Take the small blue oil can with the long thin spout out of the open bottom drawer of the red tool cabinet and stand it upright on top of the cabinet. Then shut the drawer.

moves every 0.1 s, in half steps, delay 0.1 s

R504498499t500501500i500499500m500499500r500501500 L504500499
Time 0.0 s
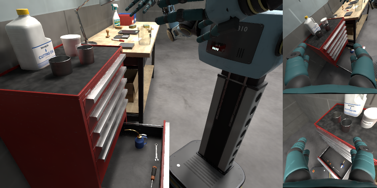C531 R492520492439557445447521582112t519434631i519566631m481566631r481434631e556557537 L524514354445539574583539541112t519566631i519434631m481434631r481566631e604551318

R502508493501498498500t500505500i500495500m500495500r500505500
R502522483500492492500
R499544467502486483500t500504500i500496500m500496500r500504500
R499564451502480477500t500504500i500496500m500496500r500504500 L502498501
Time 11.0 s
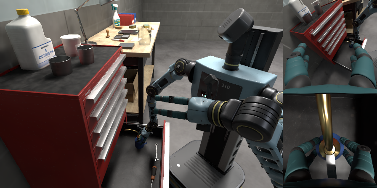C531 R496764505450587504509500600044t519470630i519530630m481539631r481460631e521640501 L524573354445539574583539541112t519566631i519434631m481434631r481566631e604610318

R506440500
R516428498
R530422496
R546416494
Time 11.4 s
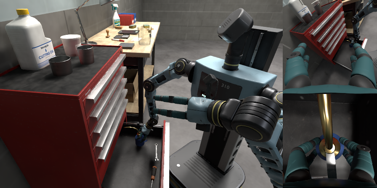C531 R498753504450587505509500600044t519470630i519530630m481539631r481460631e516629508 L524573354445539574583539541112t519566631i519434631m481434631r481566631e604610318

R556416491
R554424492
R544440494
R528462497
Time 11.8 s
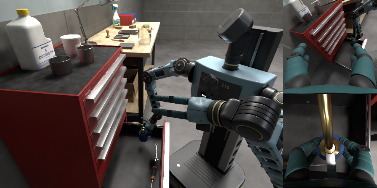C531 R506741503450587505509500600044t519470630i519530630m481539631r481460631e515620516 L524573354445539574583539541112t519566631i519434631m481434631r481566631e604610318

hold
hold
hold
R502496499 L504498499
R502494499 L504496499
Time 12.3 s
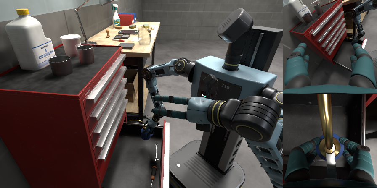C531 R508738503450587504509500600044t519470630i519530630m481539631r481460631e515618517 L524573354445539574583539541112t519566631i519434631m481434631r481566631e604610318

R502488499e503490503 L504490499e498492501
R502480499e503482503 L504482499e498484501
R502470501e502474501 L502472499e500474500
R502462499e500466500 L504466499e500466500
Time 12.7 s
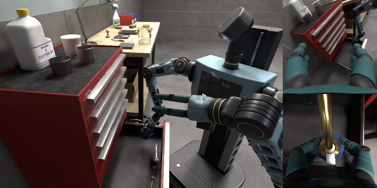C531 R509735503450587504509500600044t519470630i519530630m481539631r481460631e516616517 L524571354445539574583539541112t519566631i519434631m481434631r481566631e604607318

R500456500e500458500 L502458499e500458500
R500448500e501452502 L504450499e500452500
R500442500e501444504 L504444501e498446501
R502434499e502438506 L504436501e496442501
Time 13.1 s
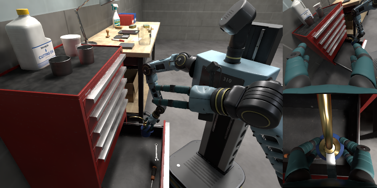C531 R508727503450587504509500600044t519470630i519530630m481539631r481460631e516608518 L524563354445539574583539541112t519566631i519434631m481434631r481566631e603599318

R502436499e501440504 L502438499e496442501
R502438499e501442502 L502440499e498444501
R502442499e500444500 L504444499e500444500
R502442499e499446498 L504444499e502446499
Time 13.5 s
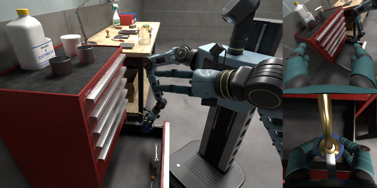C531 R508715503450587504509500600044t519470630i519530630m481539631r481460631e516597518 L524551354445539574583539541112t519566631i519434631m481434631r481566631e603589318

R502440499t499522494i501465486m501457486r501543486e500444500 L504442499e500444500
R502440499e500444500 L504444499e500444500
R502440501e500444500 L504444499e500444500
R502442501e500444500 L504444499e500444500
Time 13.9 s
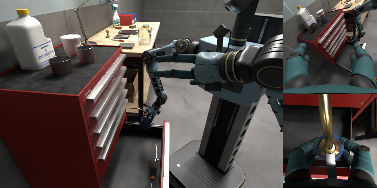C531 R508706503450587504509500600044t519470630i519530630m481539631r481460631e516588518 L524541354445539574583539541112t519566631i519434631m481434631r481566631e603579318

R502444499e500446500 L504446499e500446500
R502444499e500446500 L502444499e498446501
R502444499e500448500 L502446501e500448500
R502446499e500448500 L504448501e500448500
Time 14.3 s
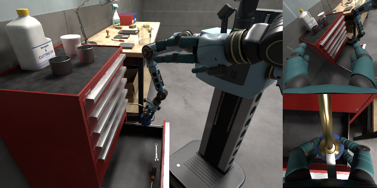C531 R508696503450587504509500600044t519470630i519530630m481539631r481460631e516578518 L524532354445539574583539541112t519566631i519434631m481434631r481566631e603570318

R502446499e500450500 L504450501e500450500
R502448499e500450500 L504450499e500450500
R502446499e500450500 L504448499e498450501
R502446499e500450500 L504448499e498450501
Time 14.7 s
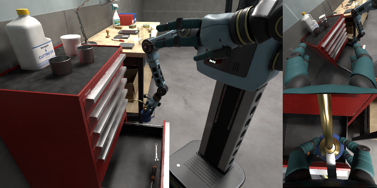C531 R508688503450587504509500600044t519470630i519530630m481539631r481460631e516570518 L524523354445539574583539541112t519566631i519434631m481434631r481566631e603561318

R502446499e500450500 L504448499e498450501
R502448499e500450500 L504450499e500450500
R502448499e500450500 L504450499e500450500
R502448499e500450500 L504450499e500450500
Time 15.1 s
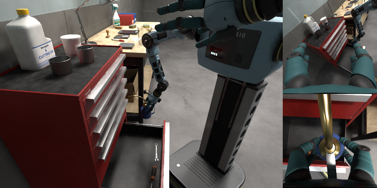C531 R508680503450587504509500600044t519470630i519530630m481539631r481460631e516561518 L524516354445539574583539541112t519566631i519434631m481434631r481566631e603553318

R502448501e500450500 L504450499e500452500
R502448501i501465487m501458486r501543486e500450500 L504450499e500452500
R502446499e501448502 L504448499e498450501
R502446499i501465487m501457486r501543486e500450500 L504448501e498450501
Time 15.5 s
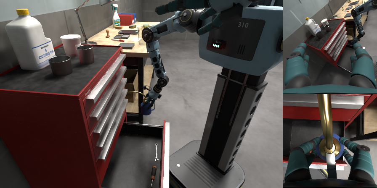C531 R508672503450587504509500600044t519470630i519530630m481539631r481460631e516553518 L524507354445539574583539541112t519566631i519434631m481434631r481566631e603544318

R502448499e500450500 L504450501e500452500
R502448499e500450500 L504450501e500452500
R502446499t499521494i501465487m501458486r501543486e501450502 L504450499e500450500
R502448499i501465487m501458486r501543486e500452500 L504452499e500452500
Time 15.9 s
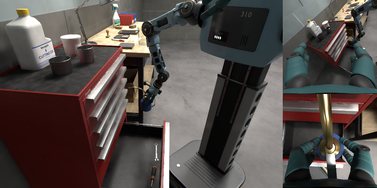C531 R508662503450587504509500600044t519470630i519530630m481539631r481460631e516544518 L524498354445539574583539541112t519566631i519434631m481434631r481566631e603536318

R502450499i501465487m501457486r501543486e500452500 L504452499e500452500
R502450499i501465487m501457486r501543486e500454500 L504452499e500454500
R504450499i501465487m501457486r501543486e500454500 L504452499e498454501
R504450501i501465487m501457486r501543486e500452500 L504452499e498454501
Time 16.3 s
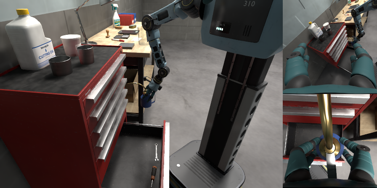C531 R508655503450587504509500600044t519470630i519530630m481539631r481460631e516536518 L524491354445539574583539541112t519566631i519434631m481434631r481566631e603528318

R502450501i501465487m501457486r501543486e500452500 L504452499e500454500
R502452499i501465487m501457486r501543486e502454499 L504454499e500454500
R502448499i501465487m501457486r501543486e500452500 L504452499e500452500
R504450499i501465487m501457486r501543486e500452500 L504452499e500452500
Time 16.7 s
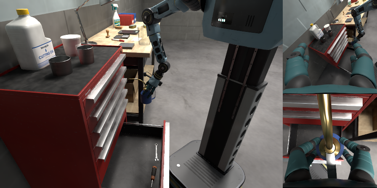C531 R508646503450587504509500600044t519470630i519530630m481539631r481460631e516528518 L524482354445539574583539541112t519566631i519434631m481434631r481566631e603519318

R502452499i501465487m501457486r501543486e499454498 L504454499e500454500
R502458499i501465487m501457486r501543486e501460496 L504460501e502458501
R502464499t499521495i501465487m501457486r501543486e500466494 L504466501e504464501
R504472501i501465487m501457486r501543486e501474496 L504474499e502474501
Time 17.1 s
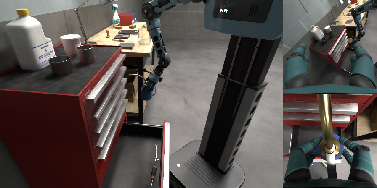C531 R508640503450587504509500600044t519470630i519530630m481539631r481460631e516521517 L524476354445539574583539541112t519566631i519434631m481434631r481566631e604512318

R504480499i501465487m501457486r501543486 L506484498e502482499
Ri502465487m502457485r502543486 Le498492501
Ri502465487m502457485r502543486
Ri502465487m502458485r502543486 L504496499
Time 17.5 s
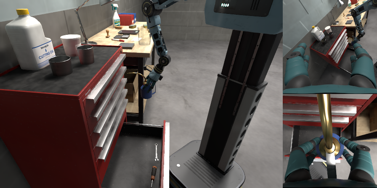C531 R508638503450587504509500600044t519470630i519530631m481539631r481460631e516519517 L524474354445539574583539541112t519566631i519434631m481434631r481566631e604510318

Ri502465487m502458486r502542486
R502496501i502465487m502458486r502542486
Ri502465487m502458486r502542486
R503490503501498502500i502465487m502458486r502542486
R505474511501494502500i502465487m502458486r502542486
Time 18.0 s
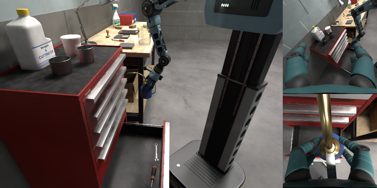C531 R508638503450587504508500600044t519470630i519530631m481539631r481460631e516519517 L524474354445539574583539541112t519566631i519434631m481434631r481566631e604510318

R507452525501490502500i502465487m502459486r502542486
R509426541500486500500i502465487m502459486r502542486
R510406551500482500500i502465487m502458486r502542487
R506392554500482500500i502465487m502458486r502542487
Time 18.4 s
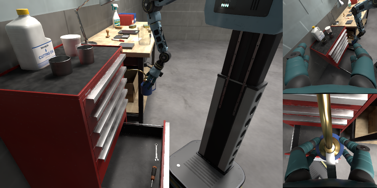C531 R509630508450587501503500600044t519470630i519530631m481539631r481460631e518508524 L524474354445539574583539541112t519566631i519434631m481434631r481566631e604510318

R497382551500484500500i502465487m502458485r502542486
R483378544501486502500i502465487m502458486r502542487
R468378536i502465487m502459486r502542486
R457378526501494502500i502465487m502459486r502542486
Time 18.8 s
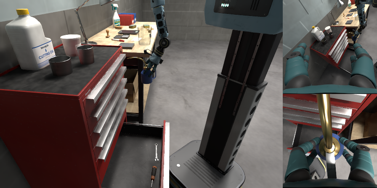C531 R508610516450587497493500600044t519470630i519530631m481539631r481460631e527485532 L524473354445539574583539541112t519566631i519434631m481434631r481566631e604510318

R452378521i502465487m502458486r502542486e570380506
R449378518498496501500i502465487m502459486r502542486e571386495
R449378518i502465487m502459486r502542486e571394485
R449378518i502465487m502458486r502542486e566404476
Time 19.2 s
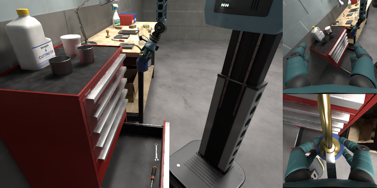C531 R499590520450587496491500600044t519470630i519530631m481539631r481460631e538465532 L524474354445539574583539541112t519566631i519434631m481434631r481566631e604510318

R449380518501498502500i502465487m502458486r502542487e564414470
R445382517i502465487m502459486r502542486
R438386517i502465487m502459486r502542486
R425396514i502465487m502458486r502542486
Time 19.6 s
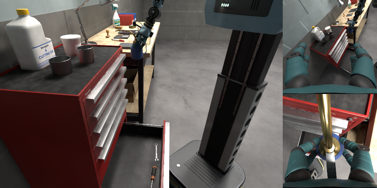C531 R490570523451587496490500600044t519470630i519530631m481539631r481460631e548450526 L524474354445539574583539541112t519566631i519434631m481434631r481566631e604510318

R412410513499498502500i502465487m502458486r502542487
R397432509i502465487m502459486r502542486
R386452506i502465487m502459486r502542486
R378474500i502465487m502459486r502542486
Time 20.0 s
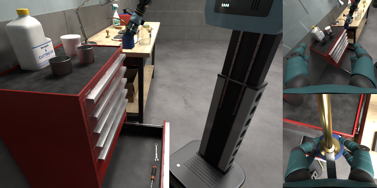C531 R474556525451587495489500599044t519470630i519530631m481539631r481460631e547448524 L524473354445539574583539541112t519566631i519434631m481434631r481566631e604510318

R375488499501500502500i502465487m502459486r502542486
R381498497i502465487m502459486r502542486
R394504498i502465487m502459486r502542486
R425520498i502465487m502459486r502542486
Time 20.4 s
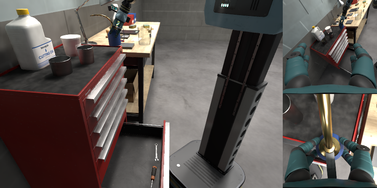C531 R452554525451587494489500599044t519470630i519530631m481539631r481460631e533454523 L524474354445539574583539541112t519566631i519434631m481434631r481566631e604510318

R456532499i502465487m502458486r502542486
R483540498i502465487m502459486r502542486
R496536499i502465487m502459486r502542486
R504524499i502465487m502459486r502542486
